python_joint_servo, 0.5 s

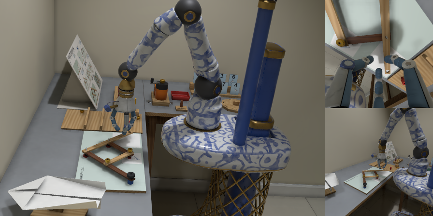R joints -37 21 -36 133 23 32 63, 388 24 86, 0 0 -100, 17 -99 0, 30, tips 0 -23 147, 20 12 147, -20 12 146. Torso joints 531. Base. Camera 420 1538 862, -11 -91 -40, -99 7 10
arm.servo_j([-0.640, 0.368, -0.627, 2.318, 0.404, 0.554, 1.100])
arm.gripper.move(0.030)
arm.move_thumb(0.000, -0.023, 0.147)
arm.move_index(0.020, 0.012, 0.147)
arm.move_middle(-0.020, 0.012, 0.146)
torso.move(0.531)
base.move(0.000, 0.000, 0.000)

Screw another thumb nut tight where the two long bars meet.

arm.servo_j([-0.129, 0.287, -0.416, 2.385, 0.230, 0.503, -0.084])
arm.move_middle(-0.020, 0.011, 0.146)
